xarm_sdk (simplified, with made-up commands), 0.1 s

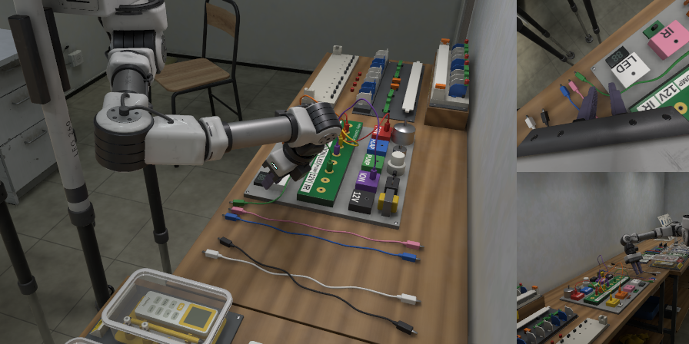R 560 -47 64, -49 24 -84, 47 88 -2, 22. Base. Camera 799 -908 677, -25 80 -55, 95 30 0
arm.set_servo_cartesian([560.4, -46.9, 63.9, -178.4, -32.8, 151.0])
arm.set_gripper_position(169)
base.move(0.0, 0.0, 0.0)

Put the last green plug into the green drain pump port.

arm.set_servo_cartesian([551.3, -52.7, 63.2, -178.6, -38.5, 164.7])
